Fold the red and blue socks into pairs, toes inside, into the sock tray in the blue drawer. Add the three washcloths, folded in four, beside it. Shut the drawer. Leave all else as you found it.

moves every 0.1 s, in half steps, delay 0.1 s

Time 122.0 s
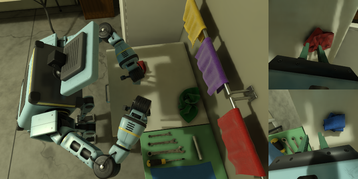C563 R507749330500600499490501600033e470711265 L501759408501588548502452588030e456698444

L508468505476494500500
L511470511474494499500
L514470517474494499500
L518472524474494501500
L516478524478496500500
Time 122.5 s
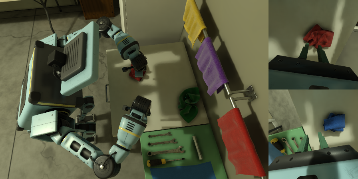C563 R507749330500600499490501600033e470711265 L504751410500596529498471596030e454696453

L512486519486498499500
L505492511494500499500
hold
hold
hold
L496502516496500502479
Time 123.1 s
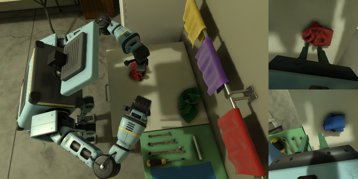C563 R507749330500600499490501600033e470711265 L506748414500598518496482598030e452697459

L493502533492500501500
L489506553488502499500e476504562
L484510563486502499500e471506570
L484512561484502500500
L487514553484502500500
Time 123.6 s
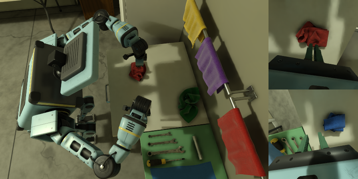C563 R507749330500600499490501600033e470711265 L504748422500599511497489599007e447698471

L490520545486504501500
L490522537488504501500
L491528531490504501500
L491536527492504501500
L494538520492504499500
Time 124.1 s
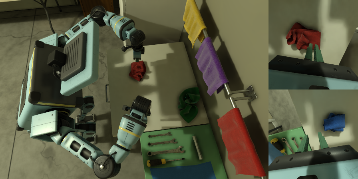C563 R507749330500600499490501600033e470711265 L501754436500600497500503600007e440704485

L497536510494504499500
L500530498e500512504
L501524490498502502500e504506496
L501516488500502500500e507504495
L503510490500502500500e505502494
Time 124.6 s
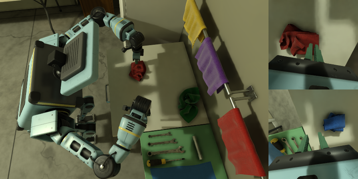C563 R507749330500600499490501600033e470711265 L500762438500600493503507600007e439709488

L503504494
L500502498
hold
hold
L500500496
L503500490
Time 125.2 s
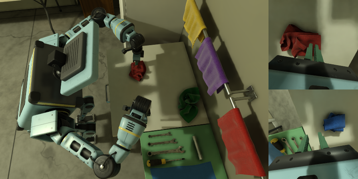C563 R507749330500600499490501600033e470711265 L500764436499600493504507600007e440709488

L506500484500502500500
L506498480
L504498478500502498500
L504498478500502498500
L504498478
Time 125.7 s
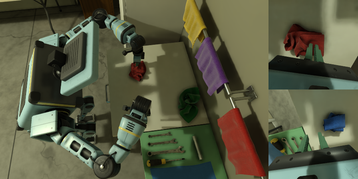C563 R507749330500600499490501600033e470711265 L501764432500600493505507600007e442709485

L504498478500502500500
L504498478
L504496478
L504496478500502500500
L504496478
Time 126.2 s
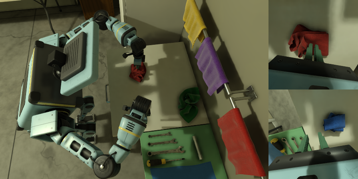C563 R507749330500600499490501600033e470711265 L502763427500600493507507600007e445709481

L504498478
L504498478
L504500478
L504500478e512494483
L504500478e506492484
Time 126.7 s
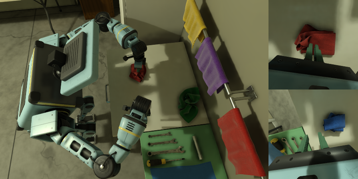C563 R507749330500600499490501600033e470711265 L504763420500600493508507599007e447709477

L502500478
L502502478
L502500478
L502498478502500500500
L502494480502498500500
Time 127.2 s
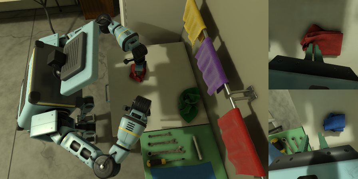C563 R507749330500600499490501600033e470711265 L504763415500600493507507599007e450708473

L502484480502496500500
L502474480502494500522
L502466484504494498500
L501462490504494498500
L502456500506492501500
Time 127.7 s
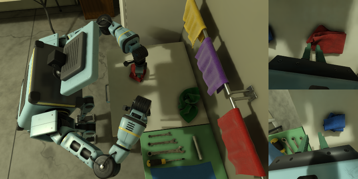C563 R507749330500600499490501600033e470711265 L505758409500600496504504600024e452705468

L501454508506488501500e495466487
L501460512504490500500
L501470512504494500500
L501484508
L500494502
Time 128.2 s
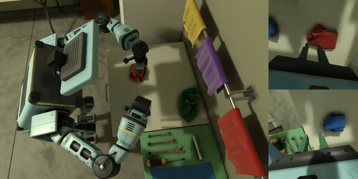C563 R507749330500600499490501600033e470711265 L505747411500600500496500600029e451698465

hold
hold
B497500500
B487500500
B472500500
B458500500
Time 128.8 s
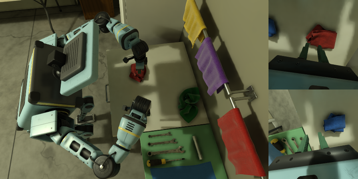C563 R506749330499600499490501600033e468711265 L504747411499600500496500600029e448698465

B448500500
B441500500
B439500500
B441500500
B447500500
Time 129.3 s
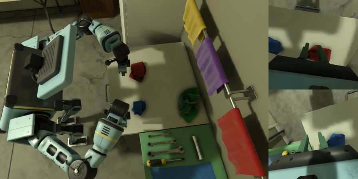C563 R482749326500600499490501600033e441711260 L479747406500600500496500600029e421698460

B457500500
B469500500
B483500500
hold
hold
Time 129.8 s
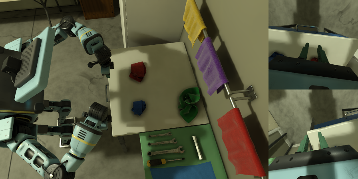C563 R457748321500600499490501600033e420711256 L455746402500600500496500600029e401698456

hold
hold
hold
hold
hold
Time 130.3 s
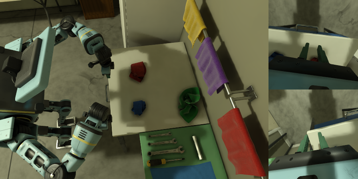C563 R458749321500600499490501600033e421711256 L456746402500600500496500600029e401698456

L490504497504506498503
L479508492508514499500
L469514489512524497500
L463520486515530495500
L459522484515532495500
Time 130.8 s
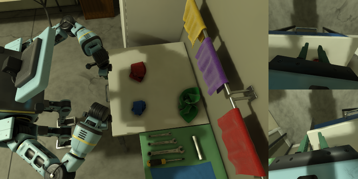C563 R458749321500600499490501600033e421711256 L452748401501600506506494600032e401697456

L461522484517532496500
L465522487517532496500
L467522487516532498500e501490488
L473524487516532498500
L477524488517532496500
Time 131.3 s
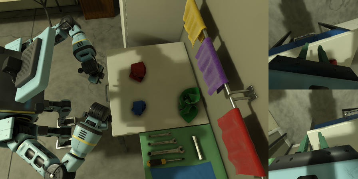C563 R458749321500600499490501600033e421711256 L443754397509598518531480593032e401696455

L483526490515530493500
L489526493513530489500
L491528491511532487500
L493528491509532487500
L493530491509532487500e503502492
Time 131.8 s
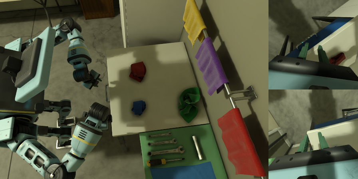C563 R458749321500600499490501600033e421711256 L438761394524593527556464574032e402696452

L495532491510532485500e503502494
L495532491510532485500e503502492
L495532491510532485500
L497532492510532485500
L497534490510530485500
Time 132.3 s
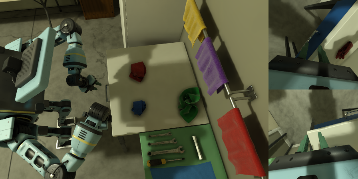C563 R458749321500600499490501600033e421711256 L436770392545586526569449551032e403697450

L497534492510530485500
L499532492509532487500
L501532492509532487500
L501532492507530487500e505510490
L501532494507528487500
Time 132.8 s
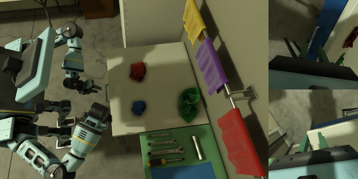C563 R458749321500600499490501600033e421711256 L436778390560577519573437527032e405701448

L504530496507522489500
L516532500503512494500
L528530503
L530524505
L522516504
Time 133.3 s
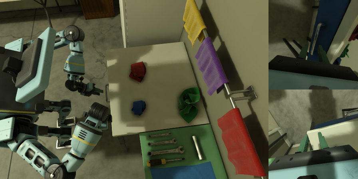C563 R458749321500600499490501600033e421711256 L438787389570571510570429510032e406705447

L510510503
hold
L502500500
hold
hold
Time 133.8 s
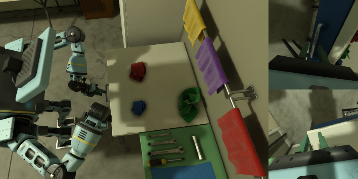C563 R458749321500600499490501600033e421711256 L442790390570571510570429510032e407707448

L504502500
L506504501
L508508501
L508508501
L510508501
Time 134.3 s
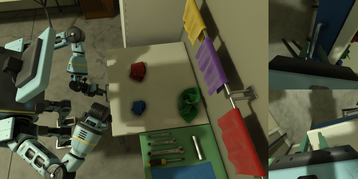C563 R458749321500600499490501600033e421711256 L444791390570571510570429511032e407708448

L510506501502500500500
L508506503
L508508501
L510508501
L510506501
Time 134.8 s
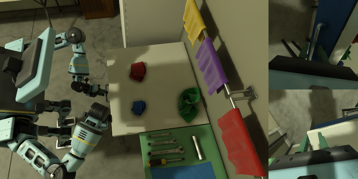C563 R458749321500600499490501600033e421711256 L446792390570571511570429510032e407709447

L510506501e500496496
L508506501e500500496
L508506501e502504498
L508510501e502510502
L506504501e500500498
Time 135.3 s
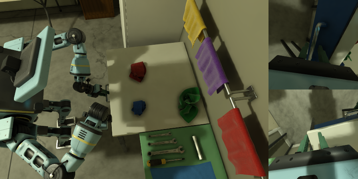C563 R458749321500600499490501600033e421711256 L449794390570571511570429510032e408710447

Le500496500
Re500504498
hold
hold
L498504500500500500487
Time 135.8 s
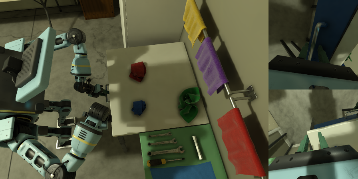C563 R458748321500600500490500600033e421711256 L450794390570571511570429510032e408709447

hold
L500500500
hold
L500500500500500500480
hold
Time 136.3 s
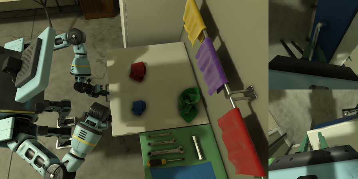C563 R458749321500600499490501600033e421711256 L449795390570570511570429510019e408710446

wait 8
L500498500
L498498500
L492498499
L484498498
L478498498
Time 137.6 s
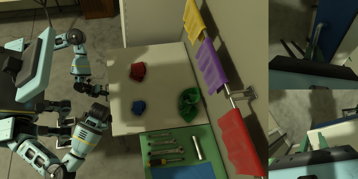C563 R458749321500600499490501600033e421711256 L449795390570570511570429511011e408710447

L472498495
L466498495
L462498494
L464498495
L470498497
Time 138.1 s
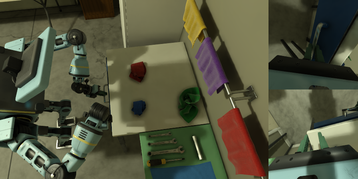C563 R458749321500600499490501600033e421711256 L445795390571570511569429511011e408711446

L476498498
L478498498
L478498498
L478498498
L478498498
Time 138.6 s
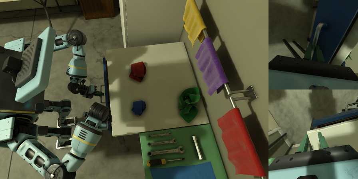C563 R458749321500600499490501600033e421711256 L439795389570570511569429511011e408712446

L478498498
L480498500
L484498500
L488498501
hold
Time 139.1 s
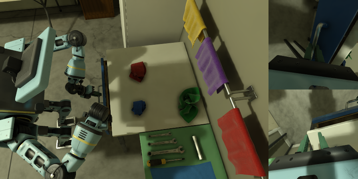C563 R458749321500600499490501600033e421711256 L435795388570570511569429511011e409712445

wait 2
L492498501
L484498500
L474498497
L466498497
L460498496
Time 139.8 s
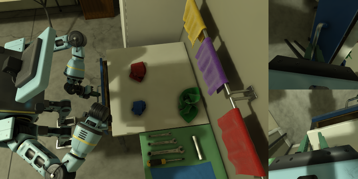C563 R458749321500600499490501600033e421711256 L433795388570570511569429511011e409713444

L458498496
L458496496
L458496496
L458496496
L458496496
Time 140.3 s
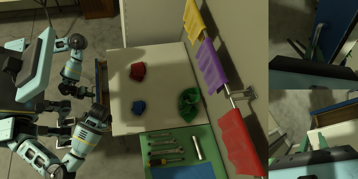C563 R458749321500600499490501600033e421711256 L423795387570570511570429511011e410716441

L458496496
L458496496
L458496496
L458496496
L456496496
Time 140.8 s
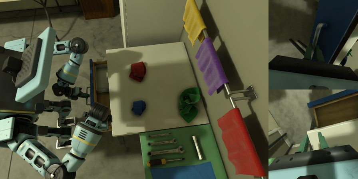C563 R458749321500600499490501600033e421711256 L413795385570570511570429511011e411719436

L458496496
L458496496
L458496496
L456496496
L458496496
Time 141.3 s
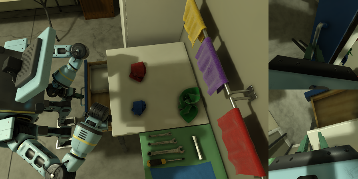C563 R458749321500600499490501600033e421711256 L405795384570570511570429511011e412725430

L462496496
L472496495
L482496498
L492496499
hold
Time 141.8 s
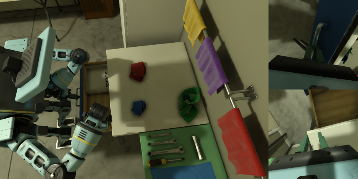C563 R458749321500600499490501600033e421711256 L396795383570570511570429511011e412730424

hold
L496496500500502500514
hold
hold
hold
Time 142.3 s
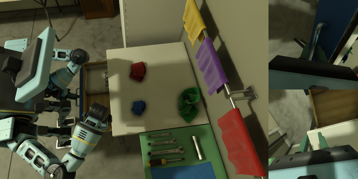C563 R458749321500600499490501600033e421711256 L395795382570570510570429510025e412730424

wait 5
L500502500499500508500e499484506
L500504500499500514500e501472514
L500502500498500522500e499462528
L498502502497500528500
L496500502495500532500
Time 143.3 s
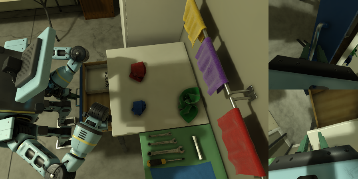C563 R458749321500600499490501600033e421711256 L395795382565575510574434510025e412724427

L494500501495500532500
L496500500495500532500
L496498498495500532500
L496492498495500532500e487500555
L496484500497500530500
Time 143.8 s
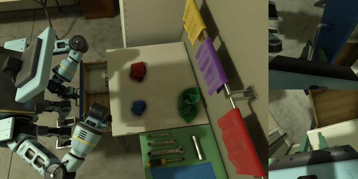C563 R458749321500600499490501600033e421711256 L394795382538592506591461513025e410721443

L496474500497500530500
R500500500500500500507 L496464498495500530500
R500500500500502500500 L498460498495500528500
R500500500500508500500 L500458498497500526500
R502500502500518500500 L502456498498500518500
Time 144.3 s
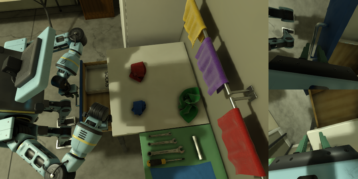C563 R458749321500600499490501600040e421711256 L393789382514599502598486514025e406718454

R505500507500526500500 L504456500499500508500
R507500509500530500500 L508456503500500504500
R507500511502532500530 L510458503500498504540
R507500513502532498500 L512460503500498504540
R507500513500530498500 L514462503500500504540
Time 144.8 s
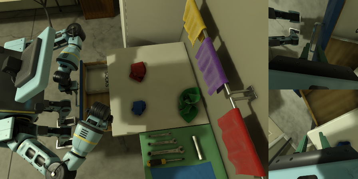C563 R459749322500600500511501599040e422711258 L394777382502600501599498514025e404713458

R507500511500530500500 L520466506500500502529
R507500509500532500500 L527470513
R507500511500532500500e503490510 L536472518
R505500513500532500500 L542472522e488486523
R505498511500530500500 L548474527e484486523
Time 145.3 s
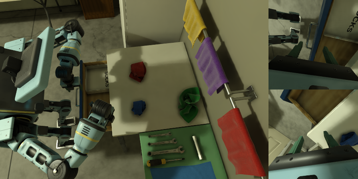C563 R461749326500600500542500591070e423710261 L401766385500600500599500515070e402709462

R505498511500530500500 L552476527
R505500513500532500500 L553478529
R507500515500532500540 L553478531500500500540
R507500515500530500500 L553480533
R507502515500530498500 L553484531
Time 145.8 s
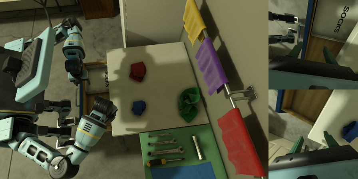C563 R462749329500600500564500576070e425709264 L413760391500600500599500515070e398708468

R508502517500530498500 L555484534502498500500
R508502519500532500500 L555484536e493496509
R508502521500532500500 L558484540500498500500e491490509
R510502521500530500500 L562486542
R510504521500530500500 L562488544500498500500
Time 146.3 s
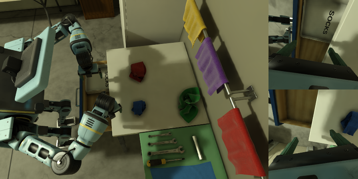C563 R465749333500600500584500555110e427708268 L428756401499600500599501515110e396707471

R510504523500530500500 L564488544500498498500
R510504525500532500500 L566488547500498498500
R510502525500530500500 L566490547
R508502521500524500500 L554494539502498500500
R507502515500516498500 L538496526
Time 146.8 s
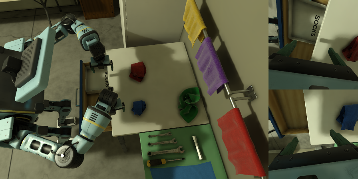C563 R467750340500600500597500526110e429707275 L447752414500600500599501517110e396708471

R503502506500508498500 L519498514
hold
hold
hold
B505500500
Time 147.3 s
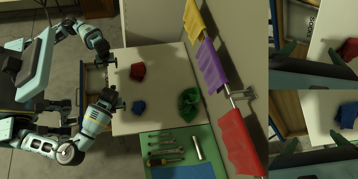C563 R468750342500600500598500518110e429707277 L452751418499600500598501518110e397708470

B517500500
B532500500
B542500500
B542500500
B533500500
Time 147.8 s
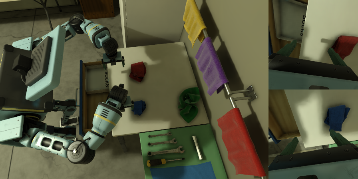C563 R482750345500600500598500518110e441707279 L466752421500600501598500518110e408708472

B515500500
hold
hold
hold
hold
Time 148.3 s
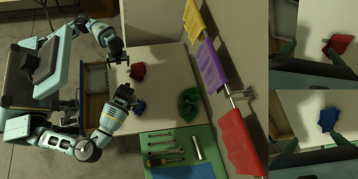C563 R487750346501600500598500518110e449707280 L471751421500600501598500518110e416708474

hold
hold
hold
hold
R511500507500502500494 L520500502
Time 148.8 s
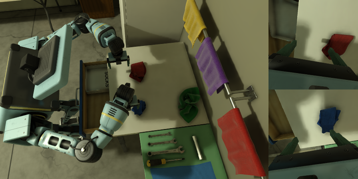C563 R488750346500600500598500518110e449707280 L471751422500600501598500518110e416708474

R523500514 L542500504
R534504519500504500500 L564504506500498500500
R540506524500506500500 L576506507
R542508524500506500500 L576506507500498500500
R538510524500506500500 L570508507
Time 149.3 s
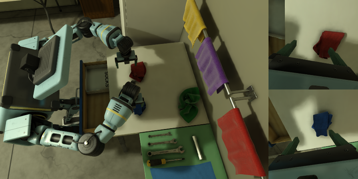C563 R496751350500600500599500515104e451708287 L485752423499600500598501519110e421709466

R532512519500506500500 L562508506500498498500
R526512517500506500500 L554510505500496498500
R523512514500506498500 L544512504
R519514512500506498500 L534514505500498498500
R513520509 L524518504
